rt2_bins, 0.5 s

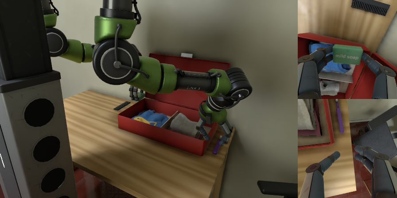R 352 -354 117, 25 -11 -96, 10 -99 14, 36, tips 0 -27 146, 12 26 147, -12 26 147. L 489 118 121, -1 0 -100, 97 25 -1, 65, tips 0 41 145, 12 -41 146, -12 -41 147. Base. Camera -294 -544 527, 74 56 -39, 61 -79 2

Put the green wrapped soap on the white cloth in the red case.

0 128 128 128 128 128 128 183 128 128 128 128 128 128 128 128 128 123 80 131 127 128 122 153 128 128 128 128 128 128 128 128 128 128 128 128
